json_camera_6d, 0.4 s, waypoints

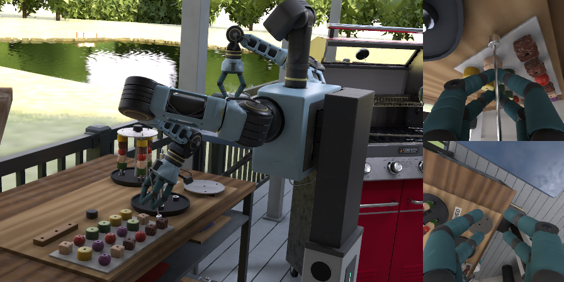R 73 -177 2008, -6 97 23, 100 6 -1, 27, tips 19 -22 131, 19 22 131, -19 22 131, -19 -22 131. L -184 179 1563, -51 86 -3, 45 24 -86, 0, tips 19 7 130, 19 -2 128, -19 -6 131, -19 6 131. Base. Camera 639, 6 -97 -24
{"right": {"position": [0.073, -0.177, 2.008], "rotation": [0.019, -0.233, 0.972, 0.998, 0.058, -0.005], "gripper": 0.027, "thumb": [0.019, -0.022, 0.131], "index": [0.019, 0.022, 0.131], "middle": [-0.019, 0.022, 0.131], "ring": [-0.019, -0.022, 0.131]}, "left": {"position": [-0.184, 0.179, 1.563], "rotation": [0.730, 0.453, 0.512, 0.453, 0.241, -0.858], "gripper": 0.000, "thumb": [0.019, 0.007, 0.130], "index": [0.019, -0.002, 0.128], "middle": [-0.019, -0.006, 0.131], "ring": [-0.019, 0.006, 0.131]}, "base": [0.000, 0.000, 0.000]}

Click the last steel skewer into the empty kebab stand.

{"right": {"position": [0.073, -0.177, 2.008], "rotation": [0.019, -0.234, 0.972, 0.998, 0.058, -0.005], "gripper": 0.027, "thumb": [0.019, -0.022, 0.131], "index": [0.019, 0.022, 0.131], "middle": [-0.019, 0.022, 0.131], "ring": [-0.019, -0.022, 0.131]}, "left": {"position": [-0.177, 0.198, 1.576], "rotation": [0.717, 0.479, 0.507, 0.449, 0.239, -0.861], "gripper": 0.000, "thumb": [0.019, -0.007, 0.124], "index": [0.019, 0.013, 0.119], "middle": [-0.019, 0.018, 0.117], "ring": [-0.019, -0.017, 0.117]}, "base": [0.000, 0.000, 0.000]}
